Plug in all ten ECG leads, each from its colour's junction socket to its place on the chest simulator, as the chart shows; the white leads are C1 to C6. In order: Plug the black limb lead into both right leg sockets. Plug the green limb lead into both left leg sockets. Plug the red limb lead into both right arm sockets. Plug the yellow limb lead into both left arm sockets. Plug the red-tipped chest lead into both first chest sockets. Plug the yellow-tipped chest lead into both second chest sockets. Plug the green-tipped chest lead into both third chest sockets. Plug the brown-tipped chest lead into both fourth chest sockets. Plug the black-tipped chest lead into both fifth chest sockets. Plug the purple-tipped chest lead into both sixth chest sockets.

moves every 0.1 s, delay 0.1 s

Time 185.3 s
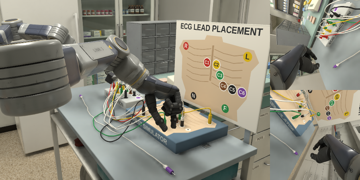C519 R520576395527585455585500552005t515533624i515561626m506544574r490540566l479540560e464523327 L437574538479585548409501458005t515468624i516439625m507457574r491460566l479461560e358524546

R495530499485503489500e524508524 L488533500517498507500e532498499
R498531502486503490500e527513531 L495537499517498506500e543509498
R499531503486502489500 L500538498517498506500e550519495
R499529503488502491500 L502533497514498505500
R498525503492501494500 L501528497509499503500
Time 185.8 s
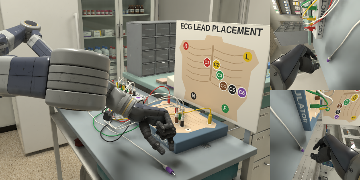C519 R519592394540563433587496549005t515533624i515561626m506544574r490540566l479540560e476529341 L433592539468562571410504456005t515468624i516439625m507457574r491460566l479461560e376527545

R498517502496501497500 L500518498
R498506500498500499500 L499507499501500500500
hold
hold
hold
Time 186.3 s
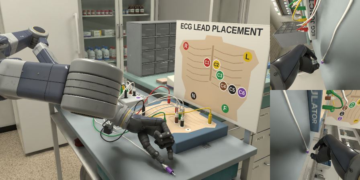C519 R519598394542557429588495548005t515533624i515561626m506544574r490540566l479540560e481535348 L433598538467558575411506456005t515468624i516439625m507457574r491460566l479461560e384533543

R500501500 L499500500
R500505500 L498505499500502501500
R499510499501499500500 L497511498500504501500
R499512499 L498512499500503500500
R499512499 L498511499500503500500
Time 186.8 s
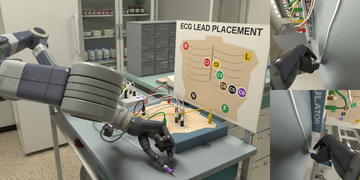C519 R519601394542558430587495549005t515533624i515561626m506544574r490540566l479540560e480536347 L433602538469557576409505459005t515468624i516439625m507457574r491460566l479461560e384534543

R500510500e502504504 L499509499e503502499
R499507500 L499507500
R499503500
hold
L499501500t502498500i500503499
